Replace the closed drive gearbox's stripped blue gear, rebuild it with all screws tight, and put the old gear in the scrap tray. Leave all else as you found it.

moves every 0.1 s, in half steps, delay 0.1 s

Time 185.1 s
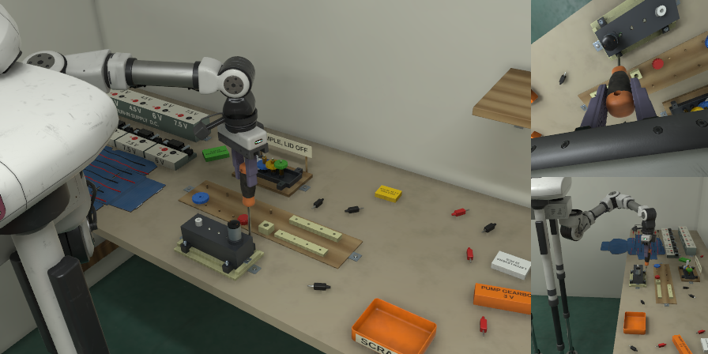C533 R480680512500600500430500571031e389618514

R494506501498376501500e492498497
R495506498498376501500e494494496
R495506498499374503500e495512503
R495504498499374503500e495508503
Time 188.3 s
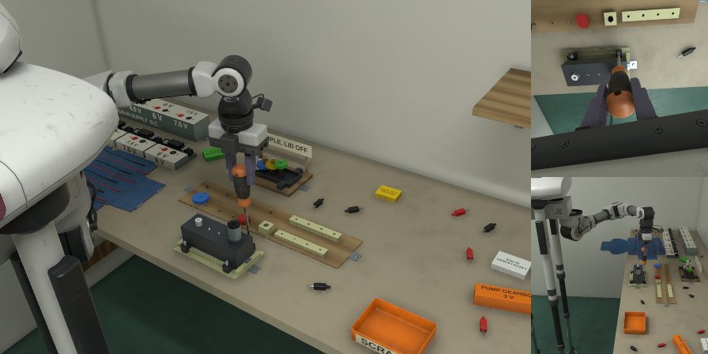C533 R478678509500600500584500446031e389634518

R500508500500504500500
R502508499501452502500
R504508498501418502500
R505506497501394502500
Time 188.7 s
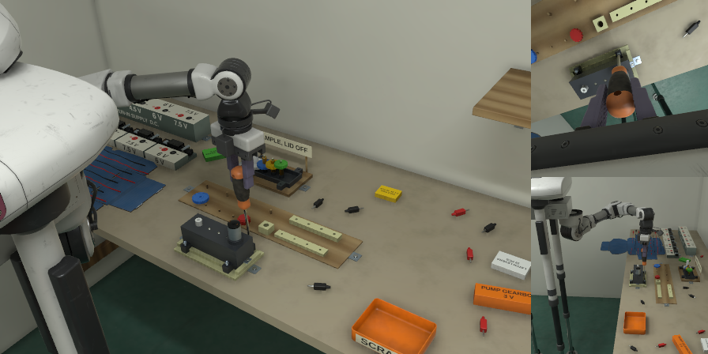C533 R478680509500600500576500435031e388632517

R506506499499382503500
R507506501499376503500
R505506502501376502500e503480496
R505506502501376502500
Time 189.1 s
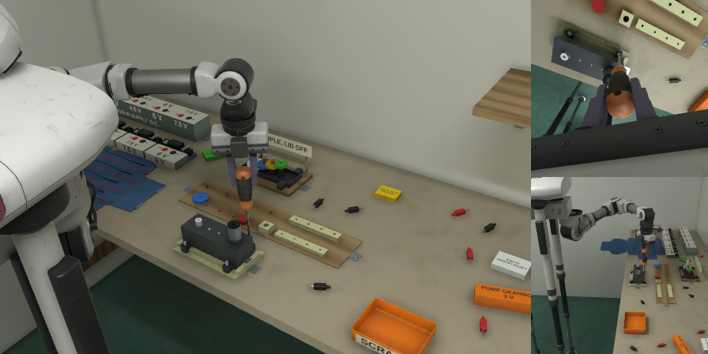C533 R479680509500600500599500511031e389626516

R504506505498376501500
R504506505498376501500
R503506505499376503500
R503506505499376503500e502484495
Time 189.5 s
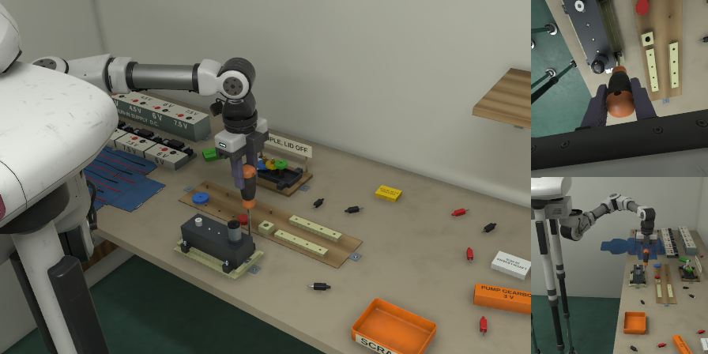C533 R480680510500600500544500590031e390618514

R501506506499374503500e498504501
R498506505500374500500e497502499
R496506506500376500500e495510503
R495506504500376500500
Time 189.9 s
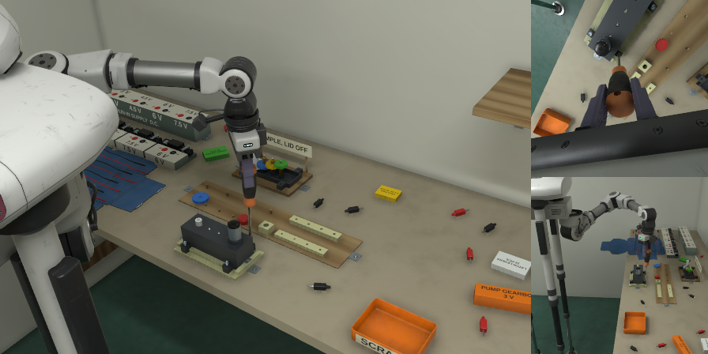C533 R480680511500600500457500590031e389618514

R495506504498376501500e496502500
R495506503498376501500e494508501
R494506501499376503500e495500498
R493506499499376503500e494494496
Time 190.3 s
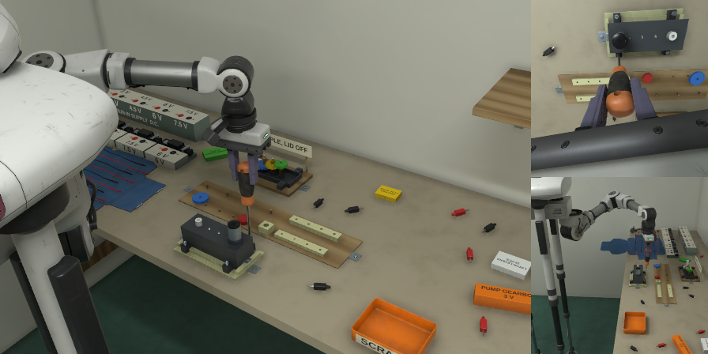C533 R479680512500600500406500534031e388618514

R495506498501376502500e492508502
R494504496498376501500
R496504497498382501500e494482492
R496504497500424500500
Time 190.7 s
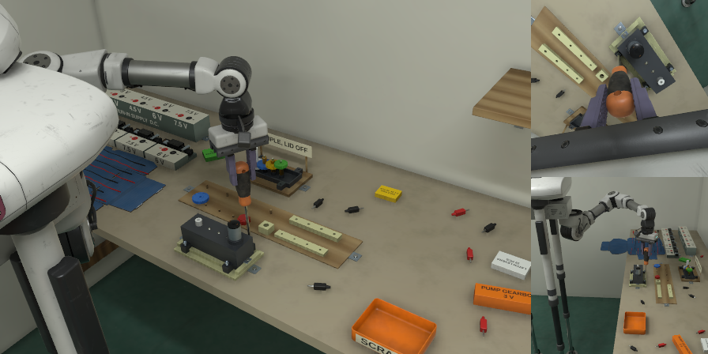C533 R478680512500600500415500448031e387617513

R499504498500470500500
hold
hold
R503492501500550500500
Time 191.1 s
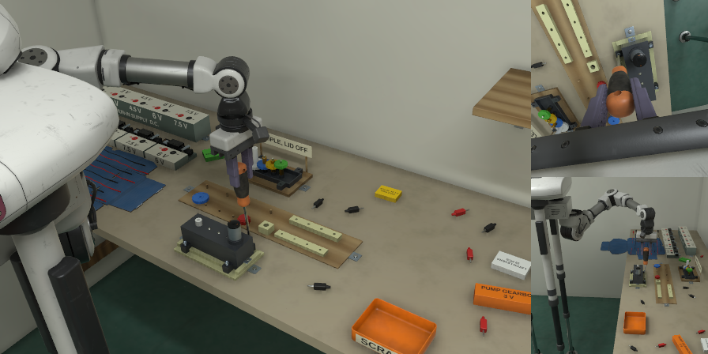C533 R477680512500600500437500422031e387614512

R505482502500600500500
R506484504500622500500
R506496504501624497500
R505502502501624497500
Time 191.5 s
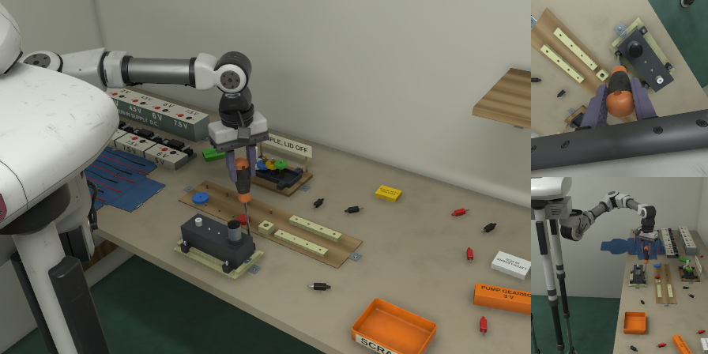C533 R478677512500600500405499468031e388619514

R506502499499624498500
R507500496500622500500e509540514
R506500495502622499500
R505500496501624497500
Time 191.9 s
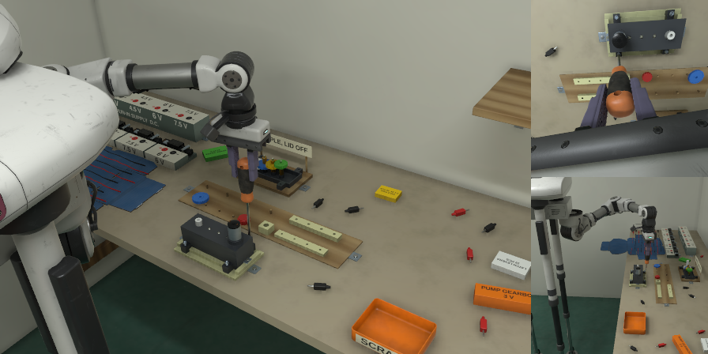C533 R480677512500600500416500555031e389627517

R502500495499624498500
R502500495500622500500
R501500493500622500500e504508503
R499500494499624498500e497496499
